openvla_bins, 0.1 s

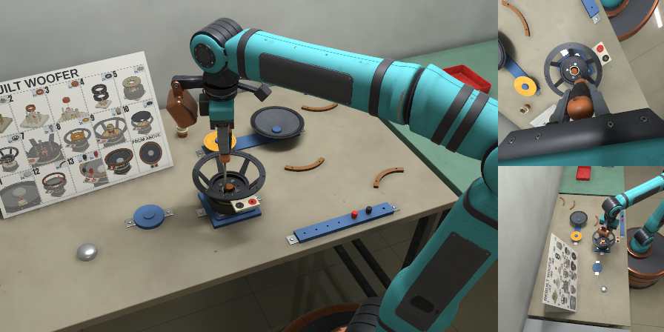R -53 -52 1094, 1 76 65, 3 65 -76, 33. Camera 901, 3 -75 -66

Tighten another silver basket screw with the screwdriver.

128 128 128 127 160 156 54
